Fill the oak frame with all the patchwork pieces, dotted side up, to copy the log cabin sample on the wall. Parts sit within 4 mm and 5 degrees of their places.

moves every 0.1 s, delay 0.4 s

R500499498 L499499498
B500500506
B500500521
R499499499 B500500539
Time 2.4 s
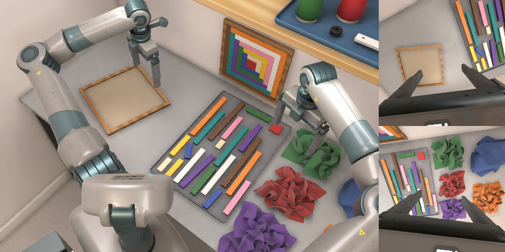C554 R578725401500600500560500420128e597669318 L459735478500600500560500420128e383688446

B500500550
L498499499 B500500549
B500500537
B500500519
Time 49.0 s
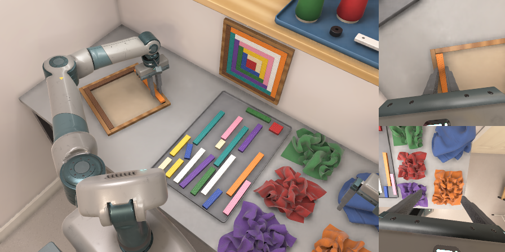C554 R613725333500600500572500430128e622680251 L462786501503600496416500445020e393706452

hold
hold
hold
hold
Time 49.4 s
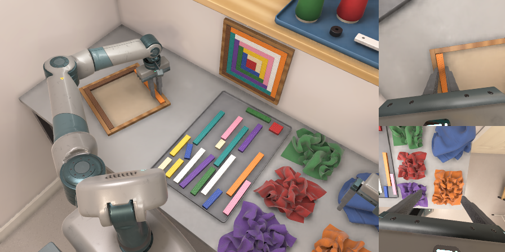C554 R613725333500600500572500430128e622680251 L462788501500600499416500445020e394706452

hold
L501499500500500500510
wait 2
L499499499
L499494498
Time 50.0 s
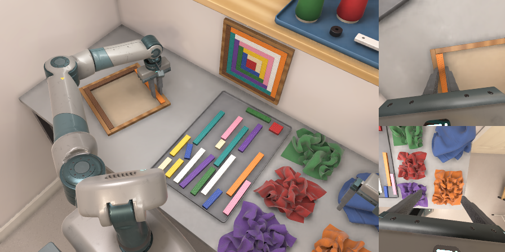C554 R613725333500600500572500430128e622680251 L463788501500600500416500445020e394706452

L499484498
L503477495500497500500
L509477489500493500500
L520481477500485500500
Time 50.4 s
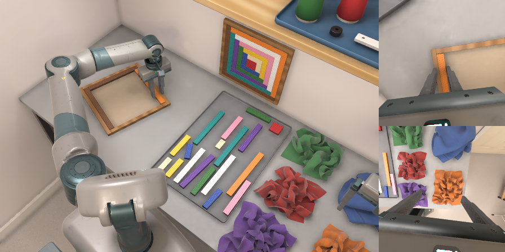C554 R613725333500600500572500430128e622680251 L463788501500600500416500445030e395706452

L533486462500477500500
L544490450500471500500e517498506
L551493442500468500500e524499508
L553496439499467500500e532498510
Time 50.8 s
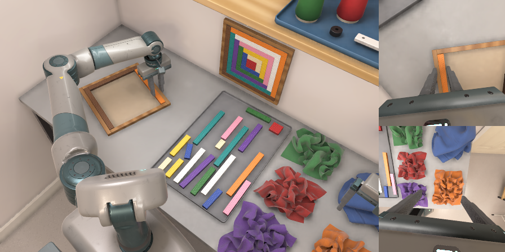C554 R613725333500600500572500430128e622680251 L464783500500600500418500443030e394705452

L554497438499466500500
L554499438499466500500
L554499438499466500500
L554499438499466500500
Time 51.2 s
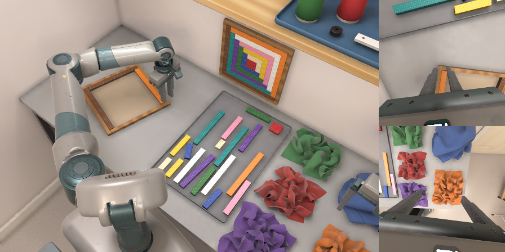C554 R613725333500600500572500430128e622680251 L477779486500600501438501421030e398704454

L554499438499466499500e556504507
Re500498501 L554499438500466499500
L554499438500467500500
L554498438500467500500
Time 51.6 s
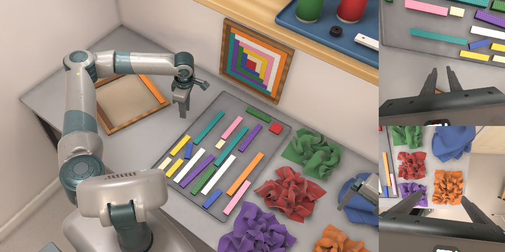C554 R613725333500600500572500430128e622680251 L493779468500600501469501405030e411705457

L554500437499467500500
L554499438499466499500
L554499438499466499500
L552501441500467499500
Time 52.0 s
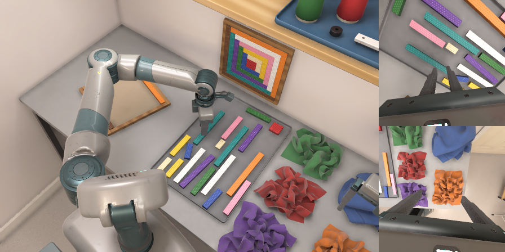C554 R613725333500600500572500430128e622679251 L514779445500600501513501401030e431705459

L548504444500469499500
L540507453500474499500
L530509465500481499500
L518508478500489499500
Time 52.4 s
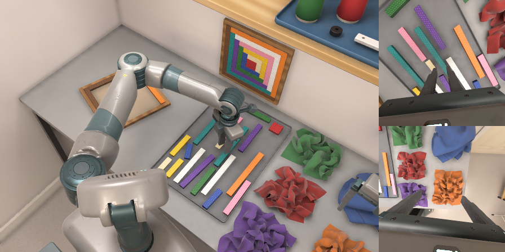C554 R613725333500600500572500430128e622679251 L533779424499600500550500413030e455708456

hold
L502501496499498499500
hold
hold
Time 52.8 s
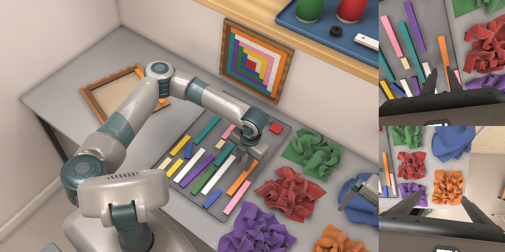C554 R613725332500600500572500430128e622679251 L548781407499600501574501433030e474712450

L499499500500500500500
L499501500
L499509501e502501499
L498517501e500507499
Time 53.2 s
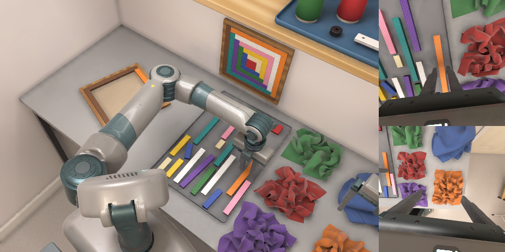C554 R613725332500600500572500430128e622679251 L550782404500600500578500437030e477713448

L498520501
L498516501
L499509500
hold
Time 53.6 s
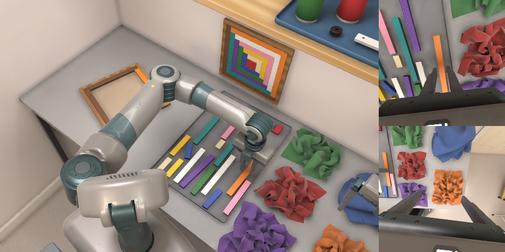C554 R613725332500600500572500430128e622679251 L550782404500600500578500437030e477713448

L499500500
hold
hold
hold
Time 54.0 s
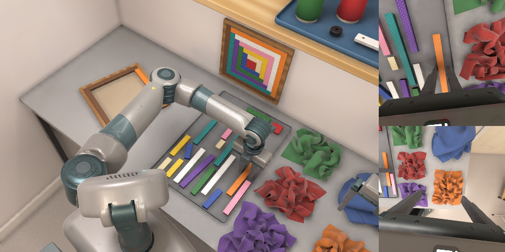C554 R613725332500600500572500430128e622679251 L550789405500600500578500437030e477716448

hold
L498499501
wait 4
L499500500500500500469
hold
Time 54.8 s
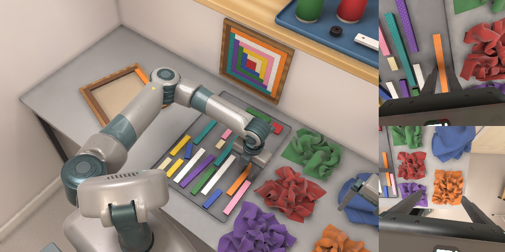C554 R613725332500600500572500430128e622679251 L550789405500600500578500437030e477716448

hold
hold
L498493500
L498482500
L495474502
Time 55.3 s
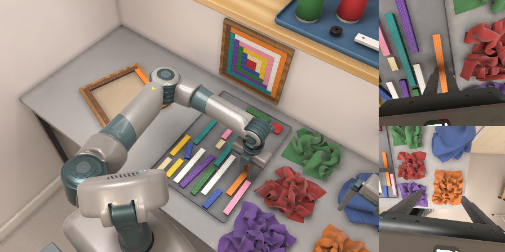C554 R613725332500600500572500430128e622679251 L550789405500600500578500437020e477716448

L488473507500501500500
L474479516500503500500
L458484528501504499500
L444489537501505499500
L436492542501505499500e427492521
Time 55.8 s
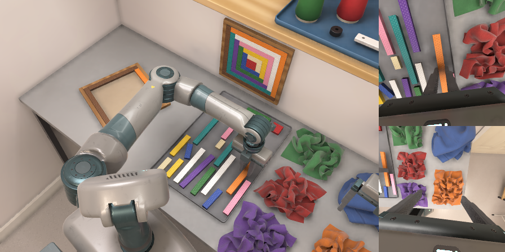C554 R613725332500600500572500430128e622679251 L550785405500600500577500437020e476714449

L433495543500505500500e423492517
L432497544500505500500e420491512
L432499544500505501500
L432499545501505500500
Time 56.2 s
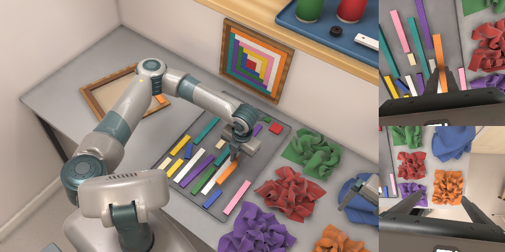C554 R613725332500600500572500430128e622679251 L538779413501600501575500434020e463710454

L432499544501505500500
L432499544501505500500
L431499544501505500500
L432499544501506500500
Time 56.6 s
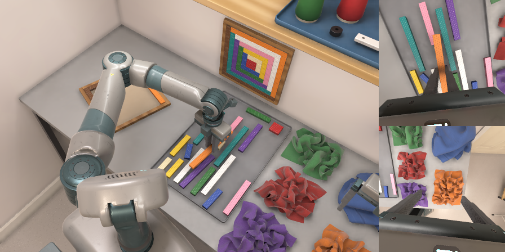C554 R613725332500600500572500430128e622679251 L519778426502600501571499430020e436708459

L432499545501506500500
L433499545501505500500
L432499545501505500500
L432499544501505499500
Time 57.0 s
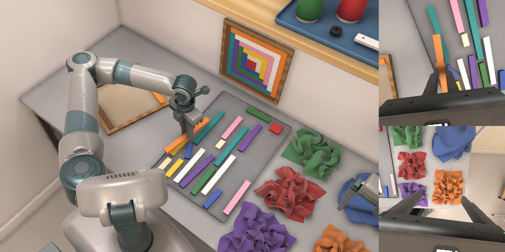C554 R613725333500600500572500430128e622679251 L493778443503600502566499425020e407706456

L435501542501505499500
L439505539501505499500
L449509533502504500500
L461512525
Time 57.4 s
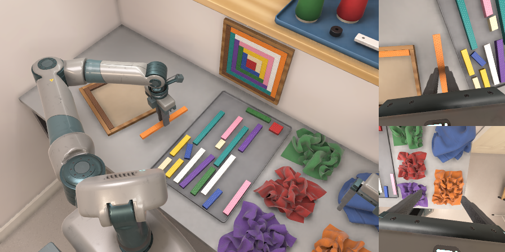C554 R613725333500600500572500430128e622679251 L473778456503600502562499421020e383704448

L476510516
L488506507501501500500
hold
hold
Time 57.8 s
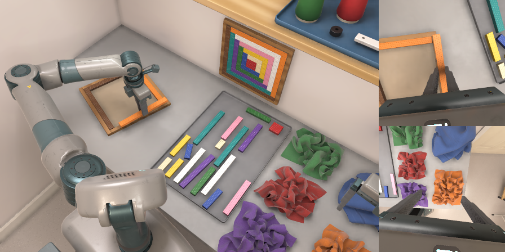C554 R613725333500600500572500430128e622679251 L449780472505600502556499417020e368702438

hold
hold
hold
hold
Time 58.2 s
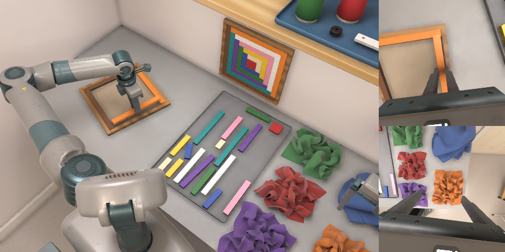C554 R613725333500600500572500430128e622679251 L443783476505600503555500416020e365702436

L501498498
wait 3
L500499499
hold
hold
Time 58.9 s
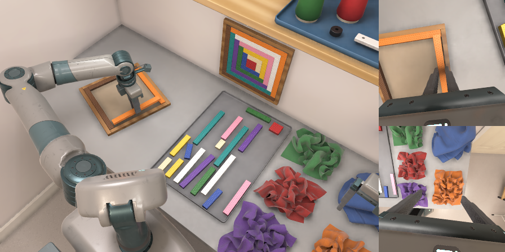C554 R613725333500600500572500430128e622679251 L443782476505600503555500417020e365702436

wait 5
L500507498
L499515498
L498515497
L497508497
L497502498499500501500
L498501498499500502500
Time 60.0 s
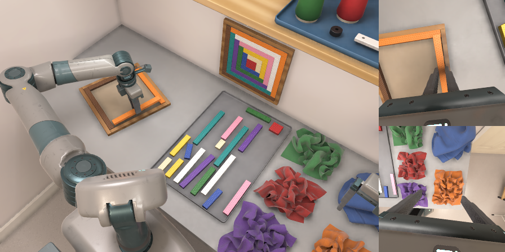C554 R613725333500600500572500430128e622679251 L444784476505600503555500416020e365702436

L499502499498500504500
L500504499497500505500
L501503498
L502501497
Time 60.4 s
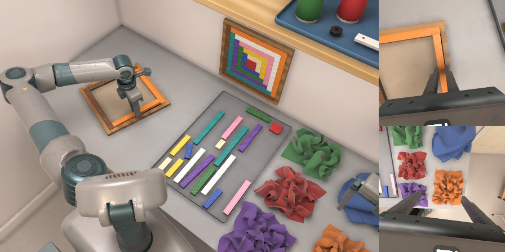C554 R613725333500600500572500430128e622679251 L443787475505600503555500417020e365703436

hold
hold
hold
hold
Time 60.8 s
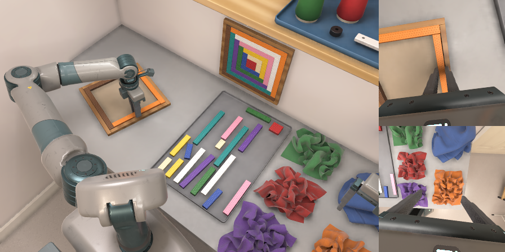C554 R613725333500600500572500430128e622679251 L443788475500600500555500417020e368704438

L500499498500500500510
L500499498500500500507
hold
L500499499
L500494499
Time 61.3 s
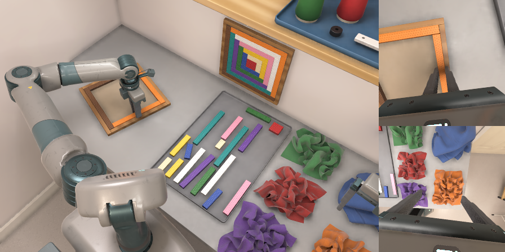C554 R613725333500600500572500430128e622679251 L443788475500600500555500417020e368704438

L500484499
L505477497500499500500
L513477494500498500500
Re500500500 L529481488500497500500e518497513
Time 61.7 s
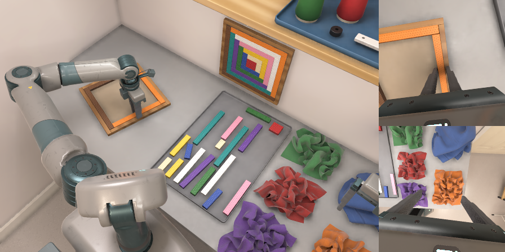C554 R613725333500600500572500430128e622679251 L443788475500600500555500416027e368704438

L546487480500495500500
L561490474500493500500
L571493469500493500500
L575495468500492500500
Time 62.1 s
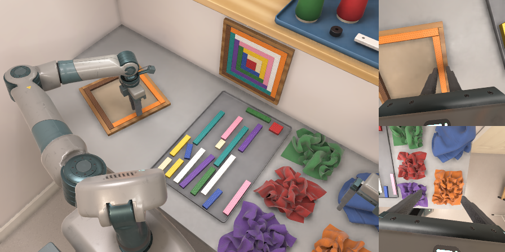C554 R613725333500600500572500430128e622679251 L444784474500600500555500417027e368703439

L576497467500493500500
L576499467500492500500e572505526
L576499467500493500500
L577499467500492499500
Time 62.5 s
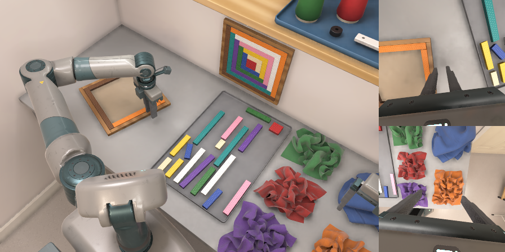C554 R613725333500600500572500430128e622679251 L460780468500600500561500420027e381703446

L577499467500493499500
L576499467500492499500
L576499468500493499500e583505502
L573501469500493499500e578502498
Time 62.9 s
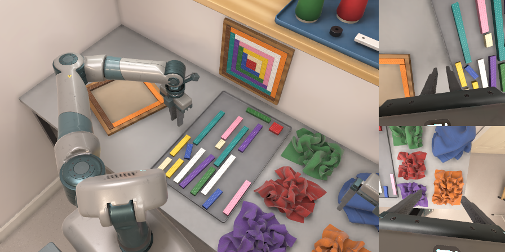C554 R613725333500600500572500430128e622679251 L489779456499600500568501427027e404705456

L569503470500493499500
L557506475500494499500
L543508481500496499500
L526508489
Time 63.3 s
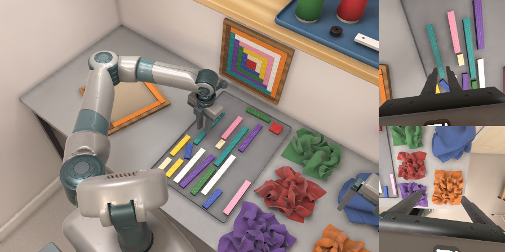C554 R613725333500600500572500430128e622679251 L515779446499600500575500433027e431708459

L512505494500499499500
hold
hold
hold
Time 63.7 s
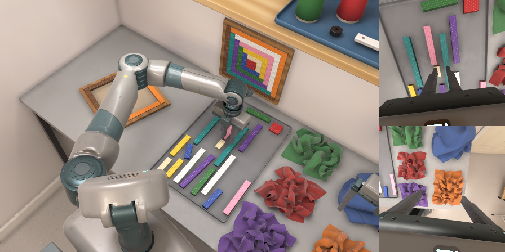C554 R613725332500600500572500430128e621679251 L536781437499600500579500439027e453709457

hold
hold
L498500501
hold
hold
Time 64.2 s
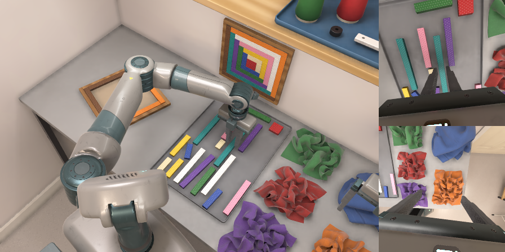C554 R613725332500600500572500430128e621679251 L539782435500600500580500439027e457710456

hold
L498499500
hold
hold
L499508500
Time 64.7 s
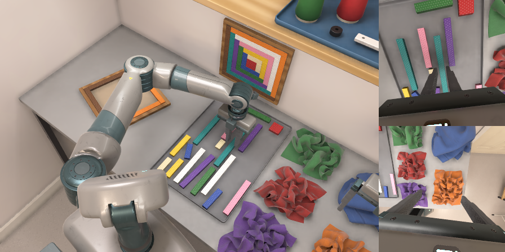C554 R613725332500600500572500430128e621679251 L539782436500600500580500439027e456710456

L499516500
L499520500
L499516500
hold
L499503499
hold
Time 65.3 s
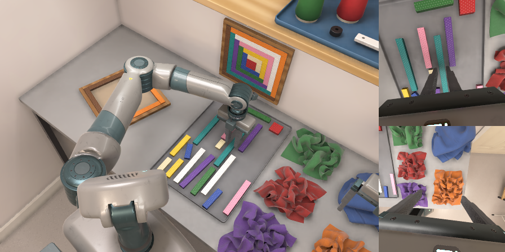C554 R613725332500600500572500430128e621679251 L539784436500600500580500439027e456712456

hold
L499500500500500500472
hold
hold
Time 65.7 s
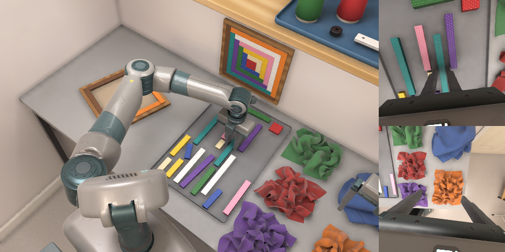C554 R613725332500600500572500430128e621679251 L539789436500600500580500439027e456714455

hold
L499493500
L499482500
L494474501500502500500
L486473504501506500500
L470478510501514500500
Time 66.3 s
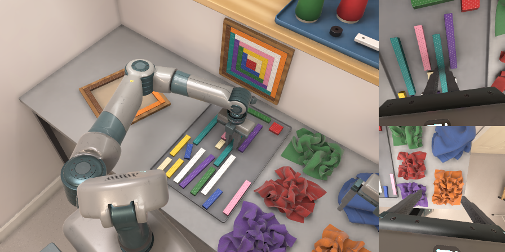C554 R613725332500600500572500430128e621679251 L539789436500600500580500439020e456714455

L453484518500521499500e452486509
L438489524500527499500
L429492528500530500500
L425495528500531500500
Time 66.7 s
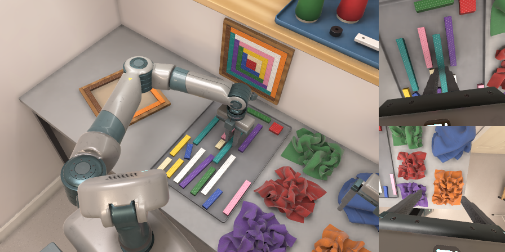C554 R613725333500600500572500430128e621679251 L538784436500600500579500438020e455711456

L424497528500531500500
L424499528500530500500
L424499528500530500500
L424499529501531500500e425494481
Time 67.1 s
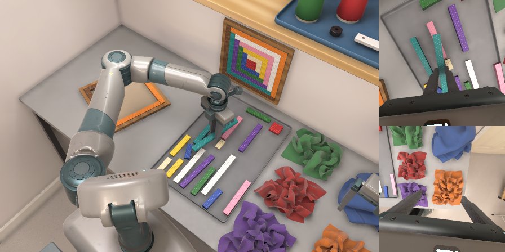C554 R613725333500600500572500430128e622679251 L520778443501600501558500418020e435707459

L424499529501531500500e427492477
L424499528501531500500
L424500528500531500500
L424499528500531499500
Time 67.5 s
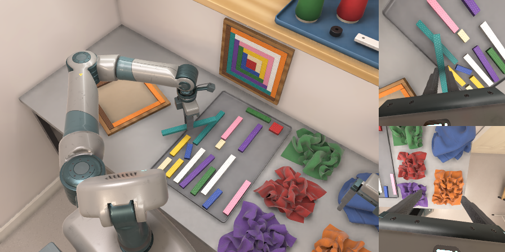C554 R613725333500600500572500430128e622679251 L494778453502600500525500403020e408706456

L424498529500531499500
L424498528500531499500
L424498528500531500500
L424499528500531500500
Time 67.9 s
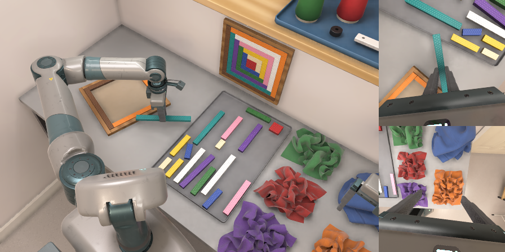C554 R613725333500600500572500430128e622678251 L469778463503600500489500401020e383703448

L424499528500531500500e467496471
L427501526500530500500e473498476
L431504525500529500500e479500480
L442508520500524500500e486499486
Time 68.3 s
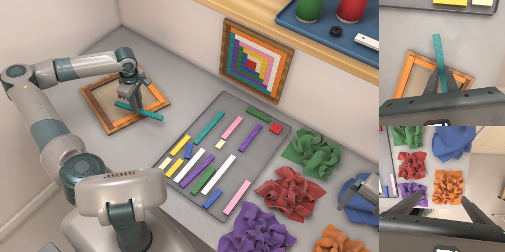C554 R613725333500600500572500430128e622678251 L443778473504600498455500411020e365701436

L457511515500518500500e492499492
L473510509501511500500e496500497
L487506504e499500500
Le499501500
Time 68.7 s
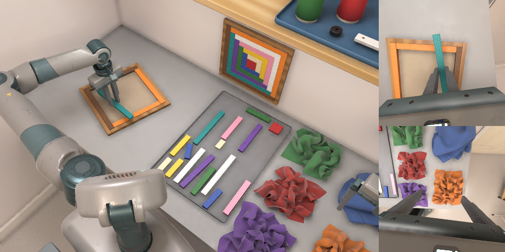C554 R613725333500600500572500430128e622679251 L418778482504600496427500432020e355699427

hold
hold
hold
hold
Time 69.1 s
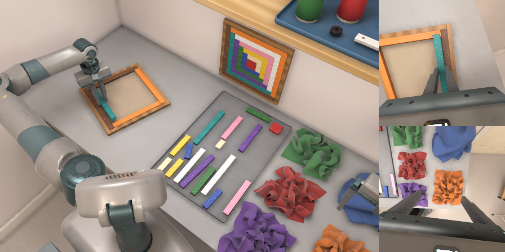C554 R613725333500600500572500430128e622679251 L406782486503600495416500445020e352699424

hold
hold
L501498498
hold
L501498498
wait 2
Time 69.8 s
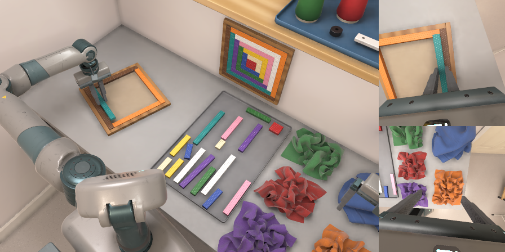C554 R613725333500600500572500430128e622679251 L406782486503600496416500445020e352699424

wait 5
L500507500
L500513500
L499513501
L499507502
L499501502501500501500
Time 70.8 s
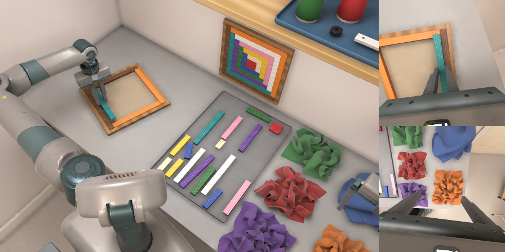C554 R613725333500600500572500430128e622679251 L407782486503600496416500445020e352699424

L500500501502500501500
L500502499503500502500
L500503499505500502500
L499503498504500502500
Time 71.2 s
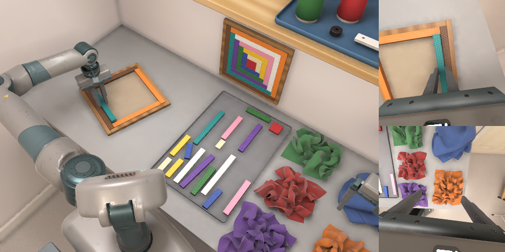C554 R613725333500600500572500430128e622679251 L406786487503600495416500445020e353699425

L498501496
hold
L498499497
hold
